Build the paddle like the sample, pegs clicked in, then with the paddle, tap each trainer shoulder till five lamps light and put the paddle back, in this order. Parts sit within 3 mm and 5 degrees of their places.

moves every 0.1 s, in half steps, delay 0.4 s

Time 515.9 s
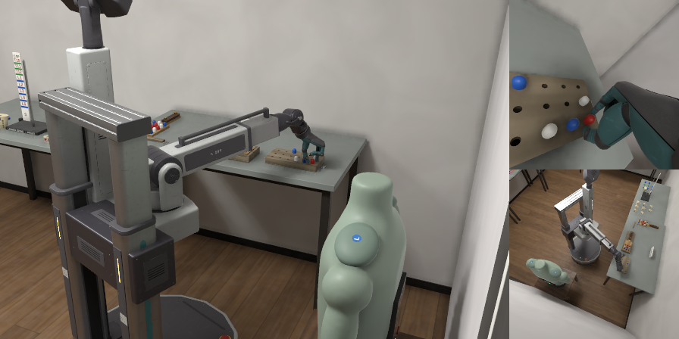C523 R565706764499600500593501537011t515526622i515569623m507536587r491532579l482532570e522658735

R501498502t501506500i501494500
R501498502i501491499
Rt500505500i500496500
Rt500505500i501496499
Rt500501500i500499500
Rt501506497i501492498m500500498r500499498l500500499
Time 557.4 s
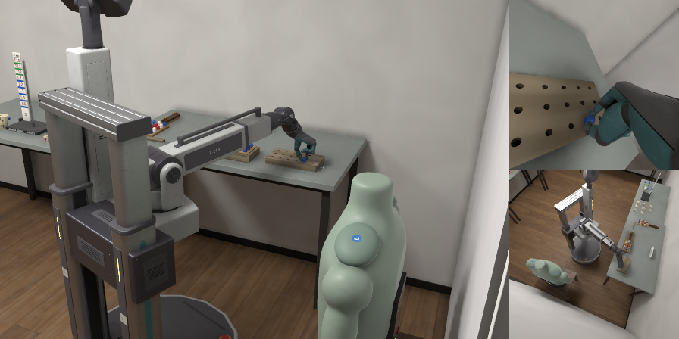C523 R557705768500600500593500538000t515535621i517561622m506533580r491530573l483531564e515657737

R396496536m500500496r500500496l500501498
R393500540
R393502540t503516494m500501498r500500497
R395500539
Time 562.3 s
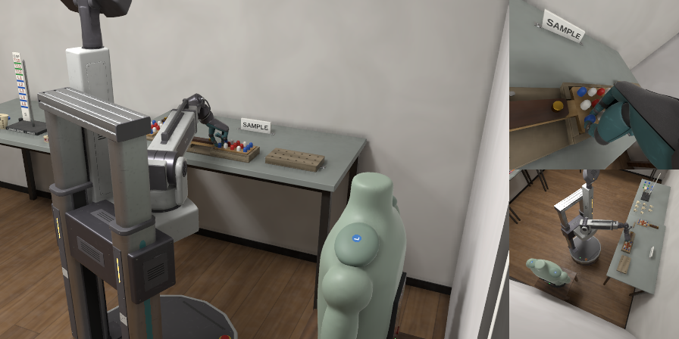C523 R466704800501600501593499538000t517536621i516561622m507532570r492528564l483531556e439657761

R500506500t501500500i500501500r500500501l500500501
R499502498t500499500r499500500l500500499
R501496497r500500499l500500499
R502478499t500499500i500499500r500500499l501500500
R504464500t500499500i500499500l500500501
R515458500t500497500i500501500
R532466500t500496500m500500503r500500503l500500505
R560480499t499496500m500502510r500501506l500501506
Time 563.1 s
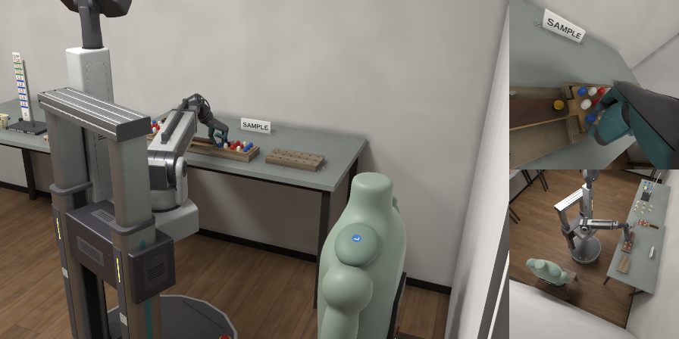C523 R466703800500600500593500538000t517535621i516564622m507532570r492528565l483531556e439657761

R584494500t499497501m500501508l500500506
R598500501m499503511r499502508l500501508
R600500500l500500505
R597500499m500502507r499502504
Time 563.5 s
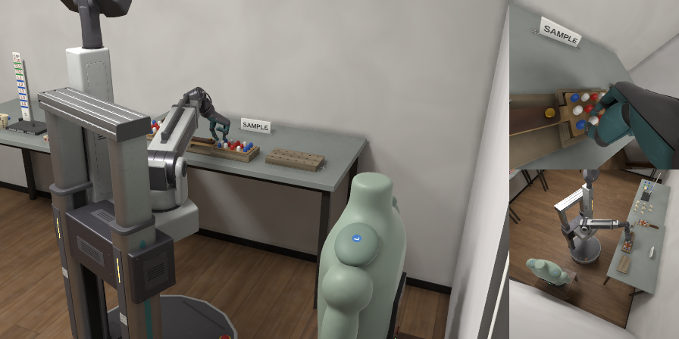C523 R469696800500600500593500538001t516533621i516565622m507532570r492528565l483531557e441650761

R591500499m500501503r500501503l500501502
R574500500m500501502l500501502
R552500500l500501504
R528500499
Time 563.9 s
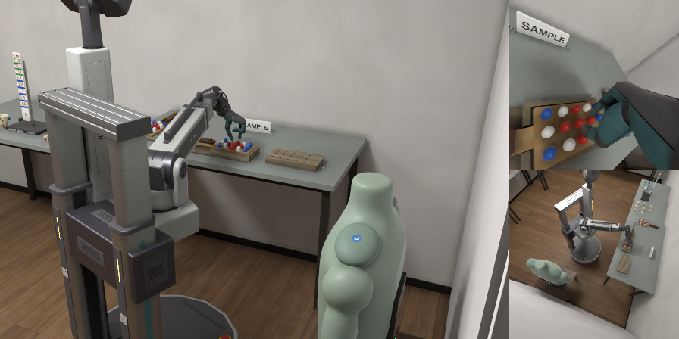C523 R487695800499600500593501538006t516530622i516565622m506535583r491530575l482532566e456649762

Rl500500502
hold
hold
Rt501514499i505486498
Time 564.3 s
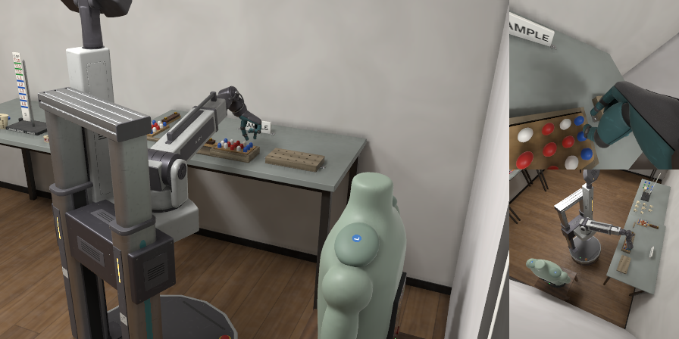C523 R502695800499600500593501538006t516530622i516566623m506536586r491531578l482532569e469649763

hold
hold
hold
Rt500503499
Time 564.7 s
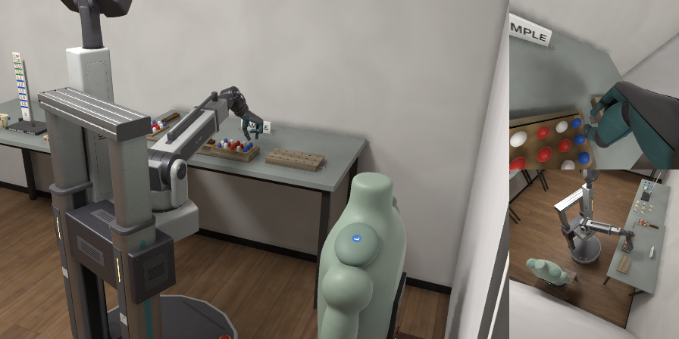C523 R503695800500600500593500538006t516530622i516565622m506536586r491531579l482532570e470649763

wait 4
R493502505
R485504511
R487510510
R495516504
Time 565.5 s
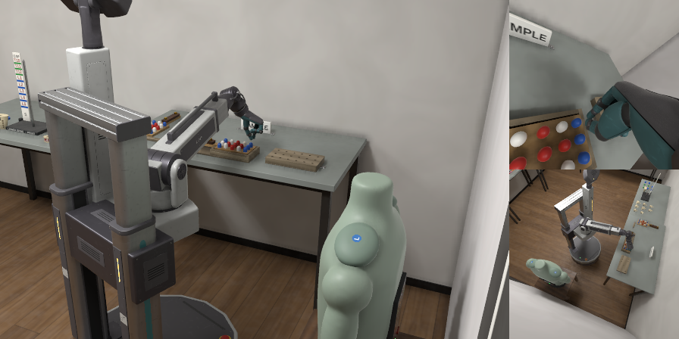C523 R503695800500600500593500538000t517541622i521553621m506537587r491531579l482532570e470649763

R500518500
R502514499
R502510499
R502510499
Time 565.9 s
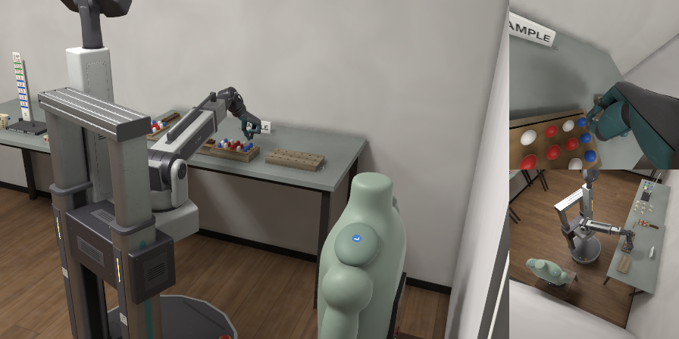C523 R500697801500600500593500538000t517541622i521553621m506537587r491531579l482532570e468651764

R500512500
R500514500
R499514498
R499516498t500504498i500501500
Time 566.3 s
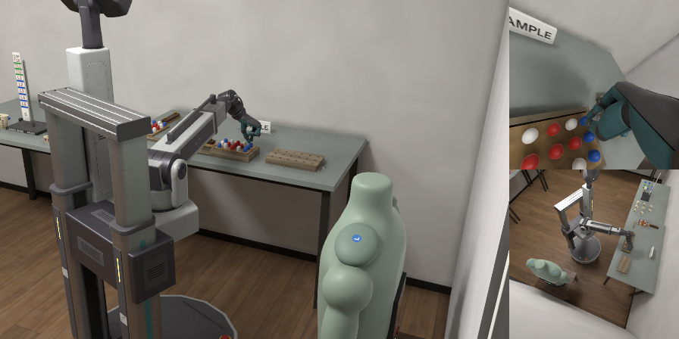C523 R500699801500600500593500538000t517541622i521553621m506537587r491531579l482532570e467653764

Rt500506497i501503500
Rt500507497i501504501
Rt500503499i502505501
Rt500502500i502505501
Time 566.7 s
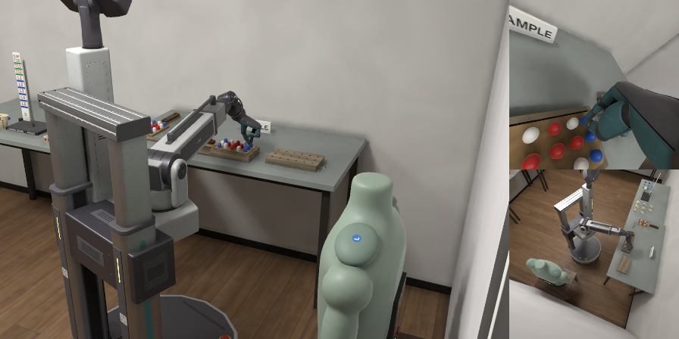C523 R500700801500600501593499538000t517541622i521554621m506537587r491531579l482532570e467654764

Ri501503500
Rt499503499i499497499
Rt499505499i498493498
R500510500t499506498i498491498
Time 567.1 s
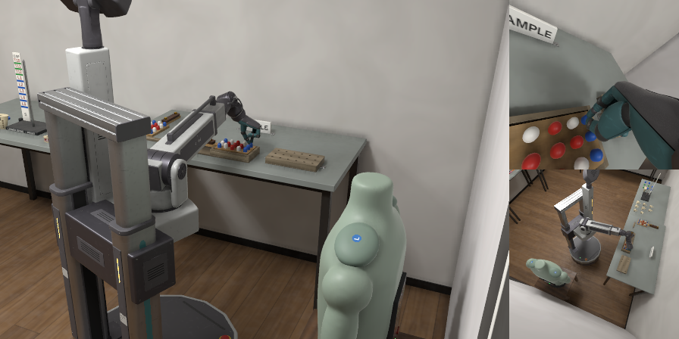C523 R500701801501600501593499537000t517542621i522556621m506537587r491531579l482532570e467654764

R501508497t499507497i498491497
R501502497t500508496i499488496
R502494495
R497482488498500501500
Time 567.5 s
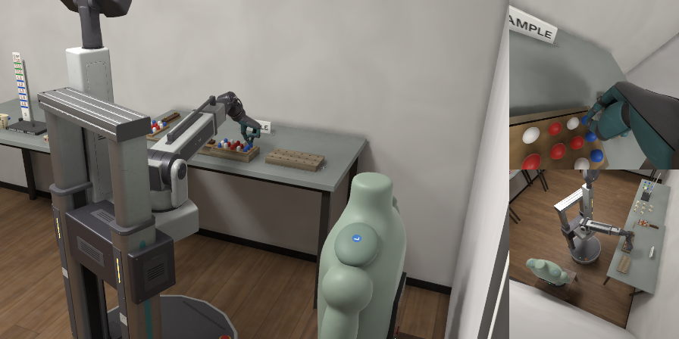C523 R500701801501600501593499538000t516542621i521555621m506537587r491531579l482532570e467654764

R493474477t499502500i501499500
R484480455
R475492435
R475504439
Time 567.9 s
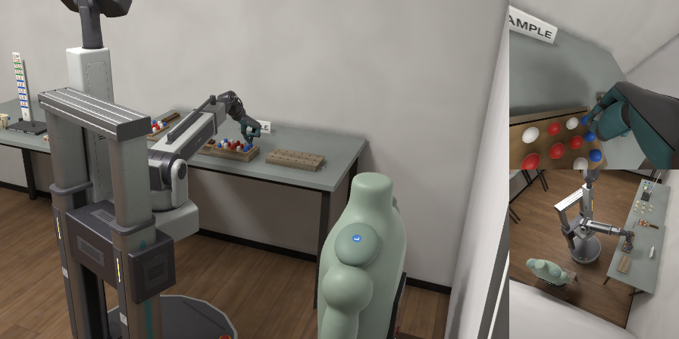C523 R500700801500600500593500538000t516542621i520551620m506537586r491531579l482532570e467653764

R482512457
R494514481
R500512494
R502510499
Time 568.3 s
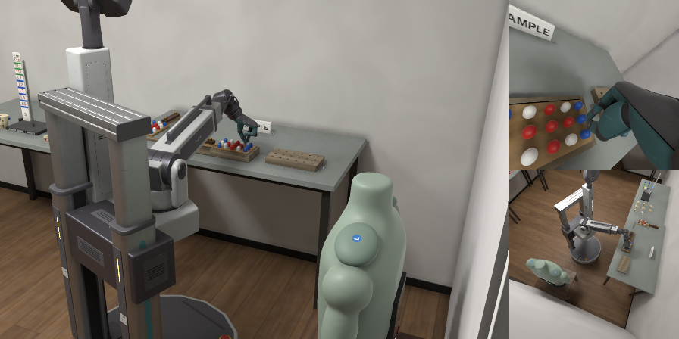C523 R496696791500600500593500538000t515541622i521553620m506537587r491531579l482532570e464651756

R502510499
R502512499
R500512500
R500516500
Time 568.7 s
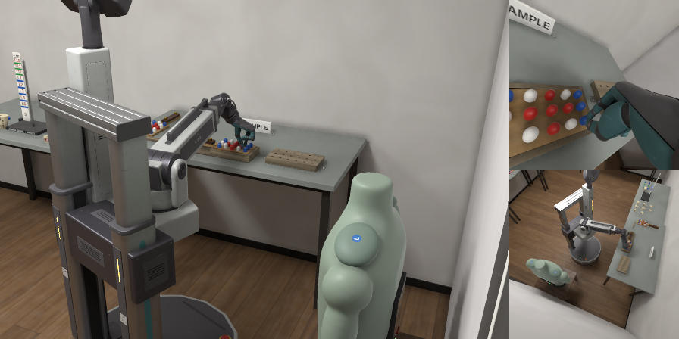C523 R494699787500600500593500538000t515541622i521553620m506537587r491531579l482532570e461653750

R499518498i501503500
R499520498i502506501
R500520500i502509502
Ri502509502
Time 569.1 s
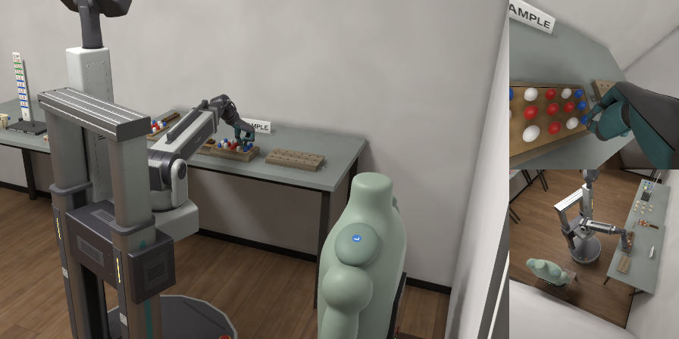C523 R494700787501600500593499538000t515541622i521552620m506537587r491531579l482532570e461654750

hold
Ri501507501
Ri500506502
Ri499503501
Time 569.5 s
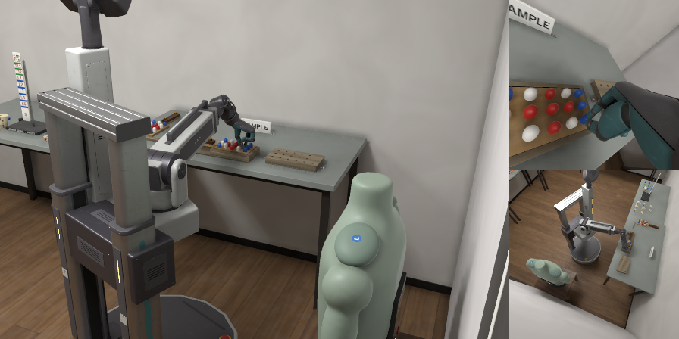C523 R494700787501600501593499538000t515541622i521553620m506537587r491531579l482532570e461654750

R500514500i499495499
R502510499
R501502497i500492497
R499494498t500503498i500492497
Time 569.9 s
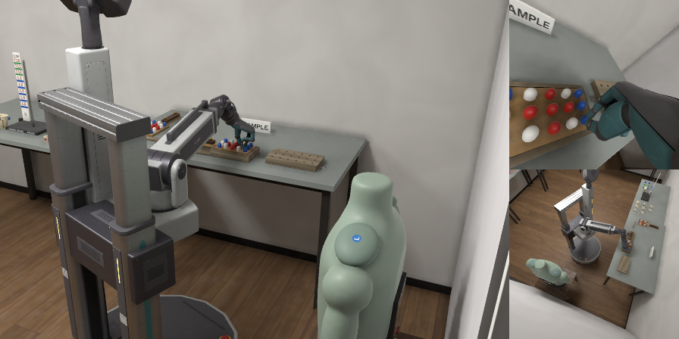C523 R494700787501600501593499538000t515541622i521553620m506537587r491531579l482532570e461654750

R488484503
R477478512i500499500
R470488517i500502501
R472504516
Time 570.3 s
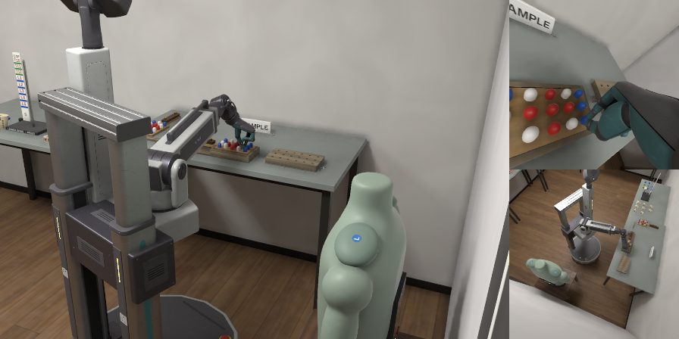C523 R494700787500600500593500538000t515540622i521551620m506537587r491531579l482532570e461654750

R483512511i500501500
R495512504
R500512500
R502510499
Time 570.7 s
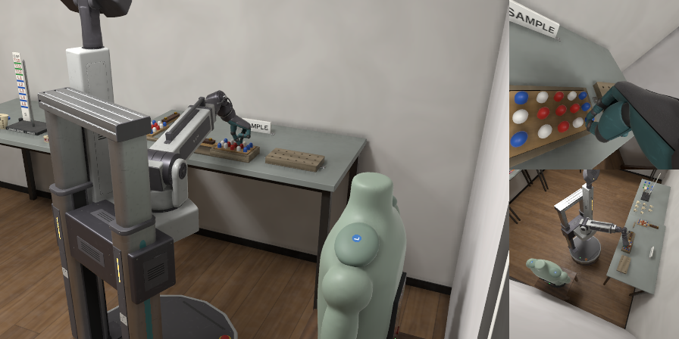C523 R489697789500600500593500538000t515540621i521551620m506537586r491531579l482532570e458651752

R500512500
R500514500
R499516498
R499520498i500503500
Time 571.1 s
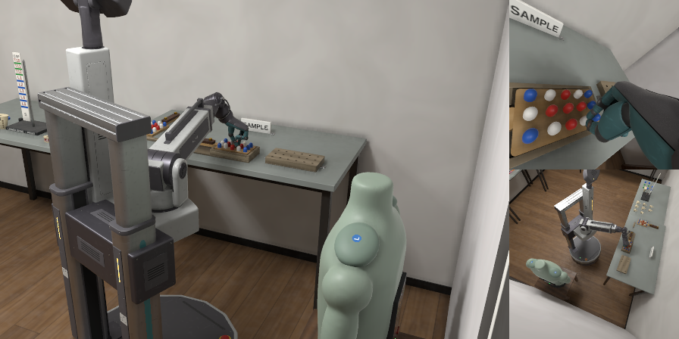C523 R487699790500600500593500538000t515540621i521552620m506537586r491531579l482532570e456653753

Ri501507501
Ri501509502
hold
Ri501507502
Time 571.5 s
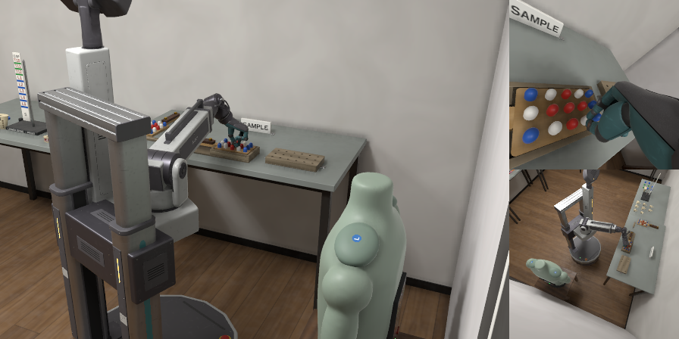C523 R487700790501600501593499538000t515540621i521552620m506537586r491531579l482532570e455654753

Ri500504502
Ri500498500
Ri500495499
R501516497i500495498
R499510498i500497499
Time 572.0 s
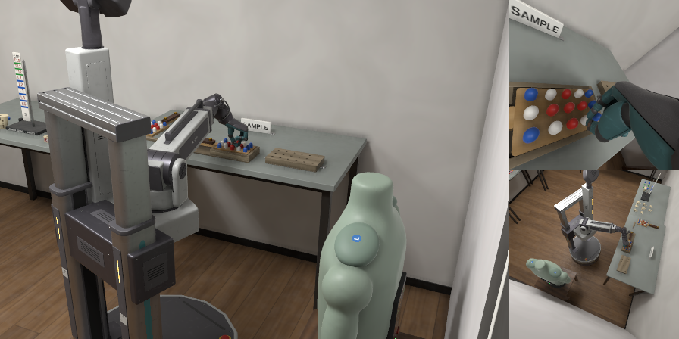C523 R487700790501600501593499538000t516541621i521553620m506537587r491531579l482532570e455654753

R499504498
R501496502i499498499
R507484512
R514476524i499499499
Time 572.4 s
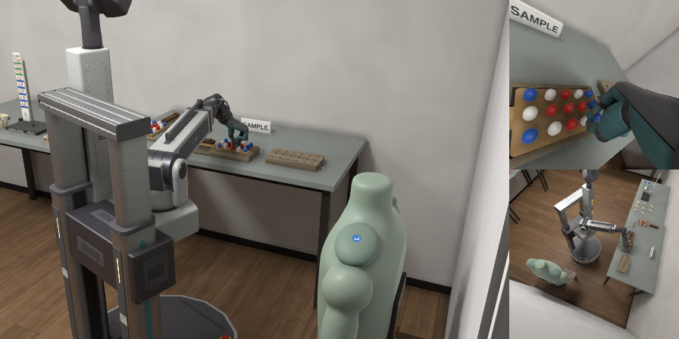C523 R487700790501600501593499538000t515541621i521551620m506537587r491531579l482532570e456654753

R518488534i500499500
R518504534i501500500
R513512521
R505512507
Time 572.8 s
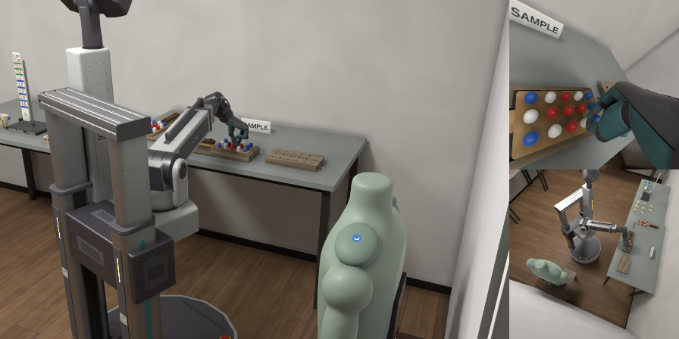C523 R488698792500600500593500538000t515541621i520552620m506537587r491531579l482532570e456653754

R502510499
R502510499
R502512499
R499514498
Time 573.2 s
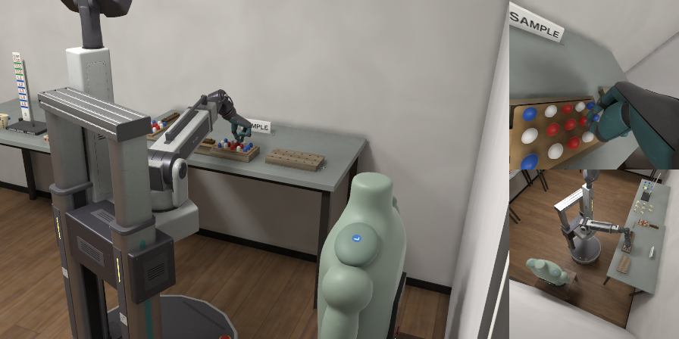C523 R490698797500600500593500538000t515541621i521553620m506537587r491531579l482532570e459652760

R499516498i499500499
R499520498i499503500
hold
Ri499500500
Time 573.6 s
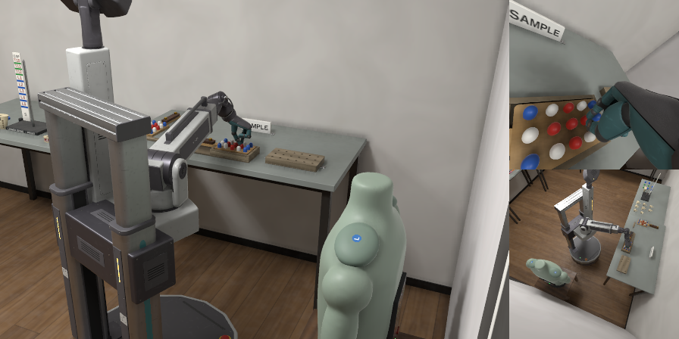C523 R490700797500600500593500538000t515541621i521552620m506537587r491531579l482532570e459654760

Rt500504499i500495499
Rt500506499i500491498
Rt500508498i500491497
Rt501510497i500489496
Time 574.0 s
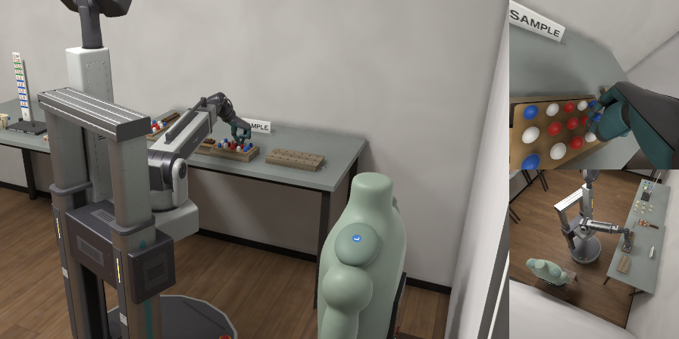C523 R490701797501600501593499538000t516541621i521555620m506537587r491531579l482532570e458654760

Rt501511496i500488495
R500512500t501513495i499486495
R500508500
R501502502
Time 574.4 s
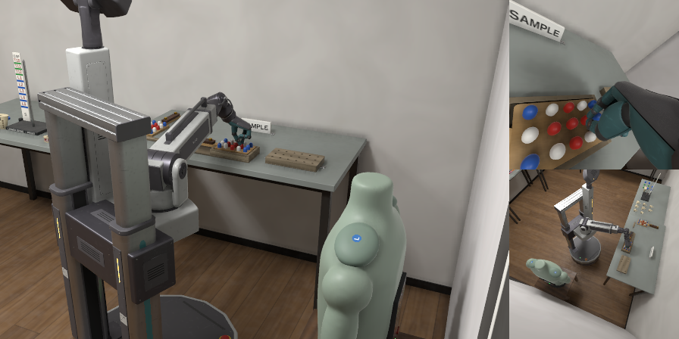C523 R490700797501600501593499538000t516542622i521554621m506537587r491531579l482532570e458654759

R501494502
R503484503t498502498i497500499
R505476507i498502500
R511480521
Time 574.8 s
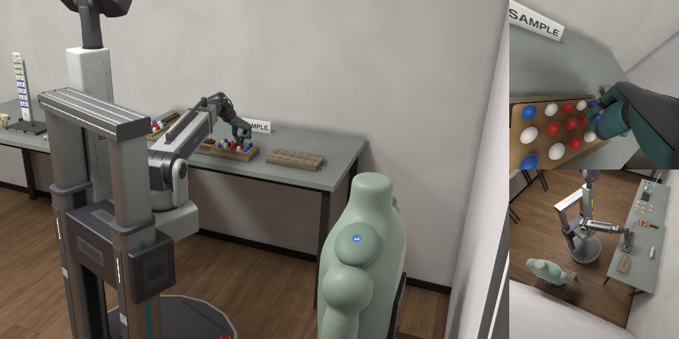C523 R491700797501600500593499537000t517542622i523552620m506537587r491531579l482532570e459654760

R517492536t500503499
R518504534
R514510523
R506512510
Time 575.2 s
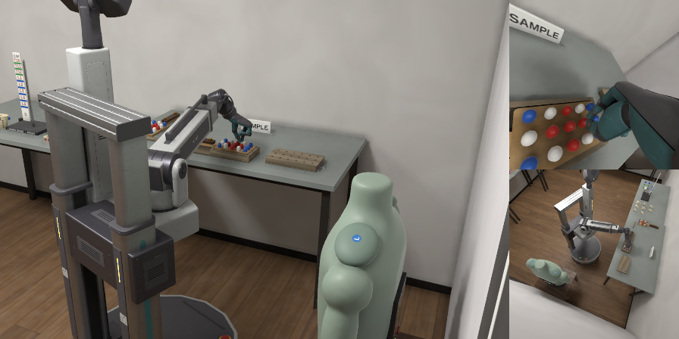C523 R491697798500600500593500538000t515541621i520552620m506537586r491531579l482532570e459652760

R503512503
R501512497
R501510497
R500512500
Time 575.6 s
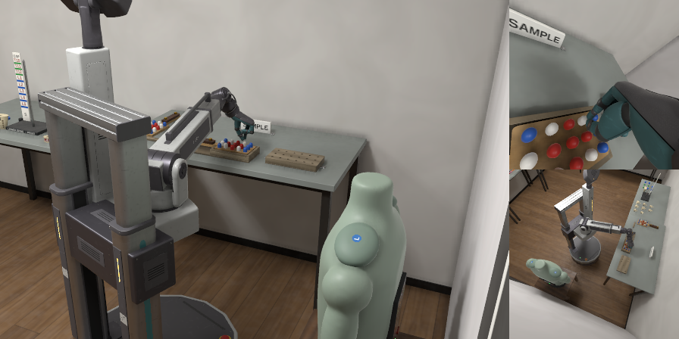C523 R493698804500600500593500538000t515541621i520552620m506537587r491531579l482532570e462651767

R500514500
R499516498i501500500
R499520498i502504501
Ri503508502
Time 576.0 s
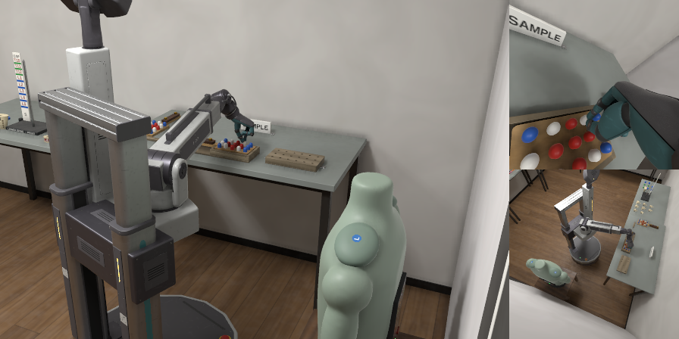C523 R493700804500600500593500538000t515541621i520552620m506537587r491531579l482532570e462653767

Ri502509502
Ri501507501
Ri500506501
Ri499505502
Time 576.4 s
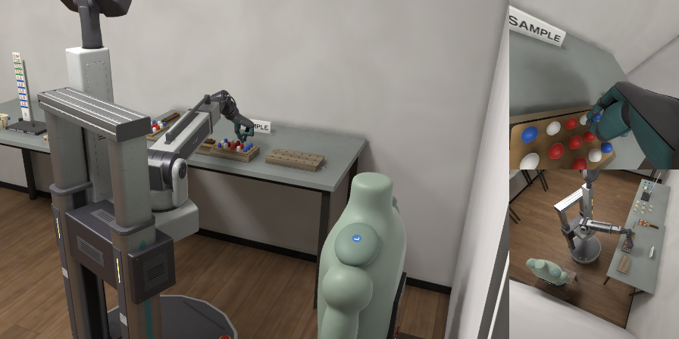C523 R493700804501600501593499538000t515541621i521552620m506537587r491531579l482532570e461654767

Ri498494499
R500518500i499491497
R500516500i500490497
R501510497i500490497
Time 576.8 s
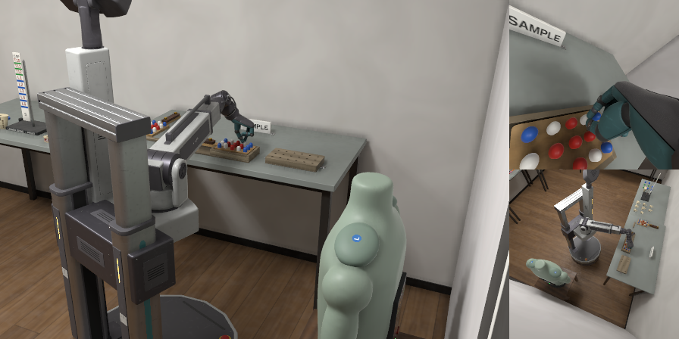C523 R493700804501600501593499538000t515541621i521553619m506537587r491531579l482532570e461654767

R499504498i500492497
R499494498i500496499
R494484496i500498499
R486476493i500501500
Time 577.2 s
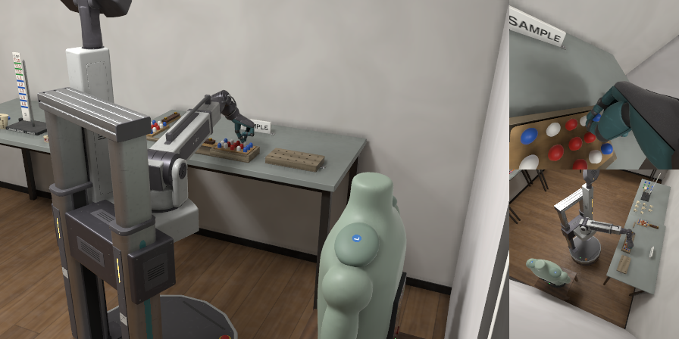C523 R494700804501600501593499538000t515540622i521550620m506537587r491531579l482532570e462654767

R469482487i500502501
R454492482
R459504484i500501500
R474510489
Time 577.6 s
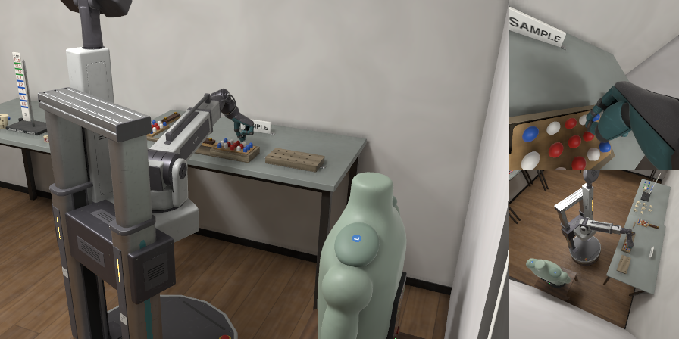C523 R492697804500600500593500538000t515540622i521550620m506537587r491531579l482532570e460651766

R490514496
R497512499
R500510500
R502510499
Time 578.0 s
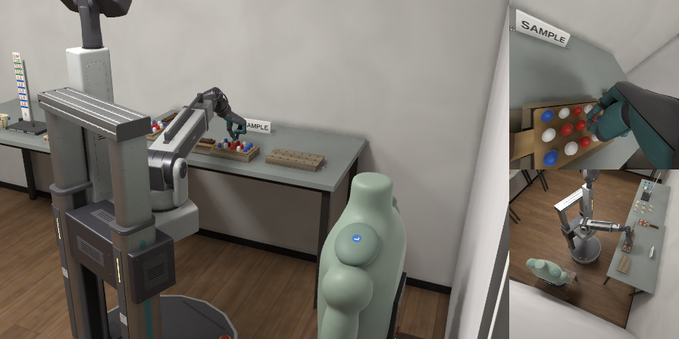C523 R484697801501600500593500538000t515540622i521552620m506537587r491531579l482532570e454651763

R502512499
R502514499
R499516498
R499520498i500503501
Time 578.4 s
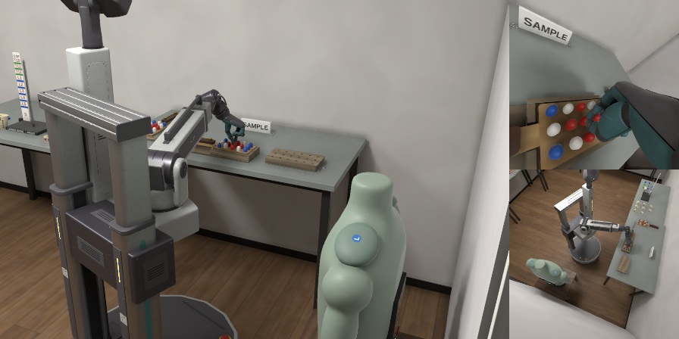C523 R483699800500600500593500538000t515541621i521552620m506537587r491531579l482532570e453653763

Ri500507502
Ri500509502
Ri500509502
Ri500509502
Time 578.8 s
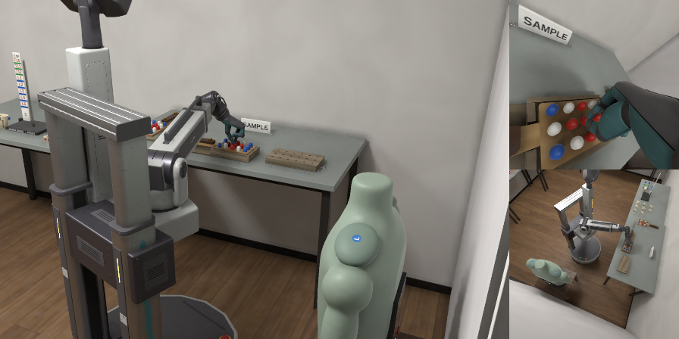C523 R483700800501600501593499538000t515541621i521552620m506537587r491531579l482532570e453654762

Ri500509501
Rt500505498i501507501
Rt500506498i501502500
R502512499t500507498i501498500
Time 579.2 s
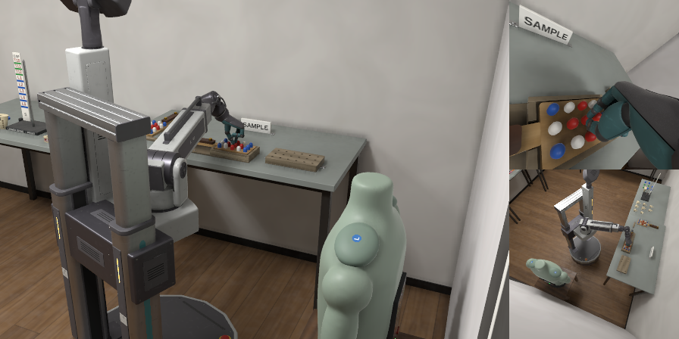C523 R483701800501600501593499538000t516541621i521555621m506537587r491531579l482532570e453654762

R503508501t500508498i500491498
R503502501t500509497i500491498
R500494500t500511496i499491497
R497482497t501512495i499488496
R490474496t500508496i499493497
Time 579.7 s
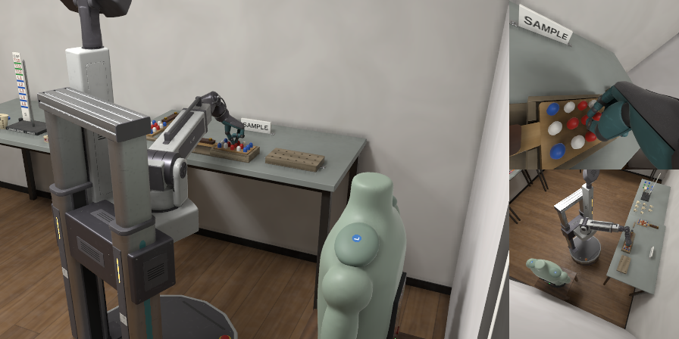C523 R483701800501600501593499538000t516542621i521556621m506537587r491531579l482532570e453655762

R471480488t499503498i499498499
R456492482t499502499i498500500
R457504481i499500500
R471512486
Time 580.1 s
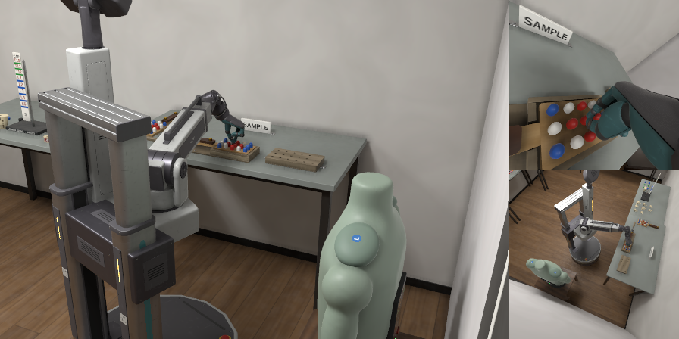C523 R483699800500600500593500538000t516543621i522552620m506537587r491531579l482532570e452653762

R487514495
R497512499t500503499
R500510500
R502510499
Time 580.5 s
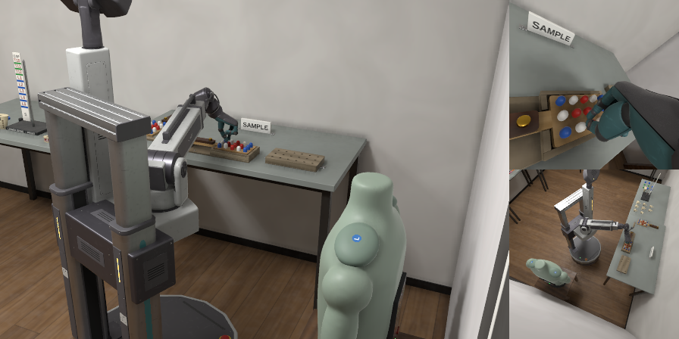C523 R475697797501600500593499538000t515541621i521552620m506537587r491531579l482532570e446651759

R500514500
R499520498i501503501
R499522498t500505498i501506501
R499524498t501508497i502508502
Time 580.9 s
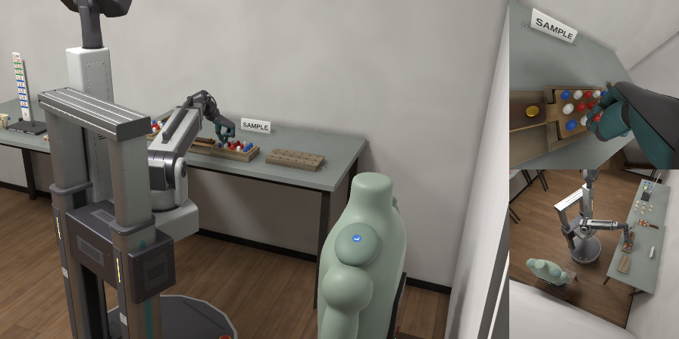C523 R473699796500600500593500538000t515541621i521552620m506537587r491531579l482532570e444653758

Rt501509496i502508501
R502518499t501509496i501507501
Rt501509497i500504501
Rt500508498i498499499
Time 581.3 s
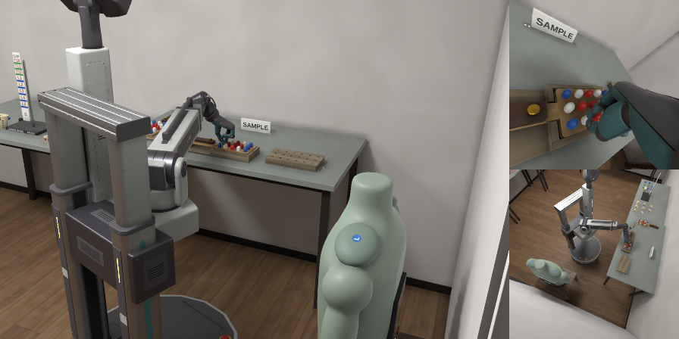C523 R473700796501600501593499538000t516542621i521555621m506537587r491531579l482532570e444654758

hold
hold
R502512499t499498500i500491498
R502508499
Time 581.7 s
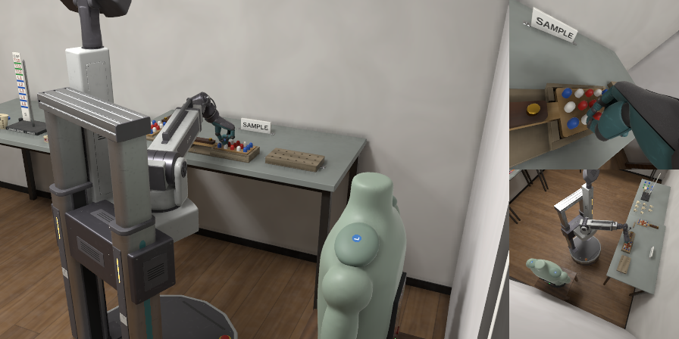C523 R473701796501600501593499538000t517545620i522557621m506537587r491531579l482532570e444655758

R502502499t499498500i500491498
R500494500t499500499i499487495
R500484500t500503499i499487495
R494476502t500503499
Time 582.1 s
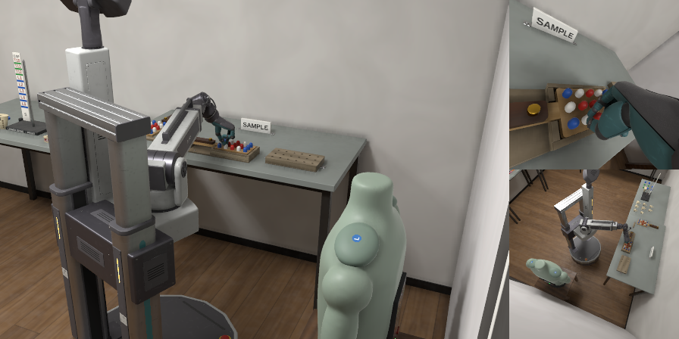C523 R473701796501600501593499538000t516543621i521555621m506537587r491531579l482532570e444655758

R482480509t500505499i500499499
R467492516i499503501
R471504514i499504501
R480510510
